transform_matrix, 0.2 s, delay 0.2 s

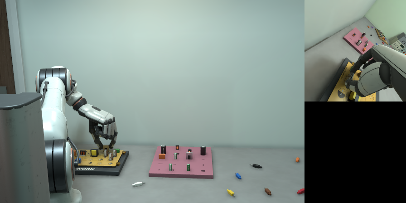R 780 67 63, -6 -7 -100, 7 -100 7, 6, tips 32 47 177, 30 91 179, 8 57 91, -14 53 83, -30 54 77. Base. Camera -658 -344 593, 96 14 -23, 13 -99 -3
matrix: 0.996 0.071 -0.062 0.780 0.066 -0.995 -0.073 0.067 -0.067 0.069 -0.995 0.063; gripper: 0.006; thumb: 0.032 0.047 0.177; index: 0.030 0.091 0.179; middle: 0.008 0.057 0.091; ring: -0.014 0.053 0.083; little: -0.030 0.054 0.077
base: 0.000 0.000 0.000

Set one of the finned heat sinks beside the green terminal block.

matrix: 0.996 0.070 -0.062 0.780 0.066 -0.995 -0.073 0.067 -0.067 0.069 -0.995 0.062; gripper: 0.002; thumb: 0.033 0.046 0.176; index: 0.030 0.091 0.178; middle: 0.008 0.058 0.091; ring: -0.014 0.054 0.083; little: -0.029 0.053 0.078
